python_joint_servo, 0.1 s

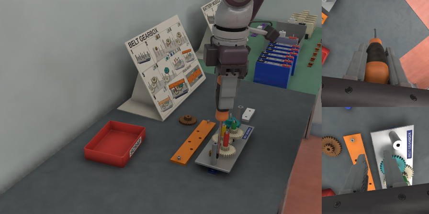R joints -19 35 30 93 1 22 -72, 426 -60 985, 0 1 -100, -100 0 0, 29. L joints 33 -6 34 105 0 48 -1, 323 355 1181, 0 -1 -100, -53 85 0, 30. Torso joints 858. Base. Camera 127 1055 1541, 38 -79 -47, -90 -45 2
right.servo_j([-0.334, 0.612, 0.523, 1.619, 0.026, 0.378, -1.257])
right.gripper.move(0.029)
left.servo_j([0.568, -0.111, 0.600, 1.825, 0.005, 0.832, -0.014])
left.gripper.move(0.030)
torso.move(0.858)
base.move(0.000, 0.000, 0.000)

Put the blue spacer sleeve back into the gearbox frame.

right.servo_j([-0.202, 0.651, 0.506, 1.571, 0.005, 0.405, -1.368])
left.servo_j([0.568, -0.113, 0.600, 1.826, 0.004, 0.832, -0.013])
left.gripper.move(0.021)
